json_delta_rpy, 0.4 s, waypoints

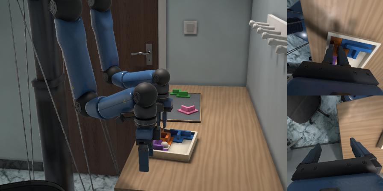R 399 -446 135, 0 0 -100, 0 100 0, 94. L 397 5 69, 0 -1 -100, 99 -12 0, 18. Base. Camera 560 -1437 682, -16 94 -31, 99 16 -2

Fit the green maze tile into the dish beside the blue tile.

{"right": {"position": {"x": 0.1, "y": 0.2, "z": 0.1}}, "left": {"position": {"x": 17.8, "y": 151.5, "z": 20.2}, "rotation": {"roll": 0.2, "pitch": -0.3, "yaw": 24.7}, "grip": 0.32}, "base": {"forward": 0.0, "left": 0.1, "turn_left": 0.0}}
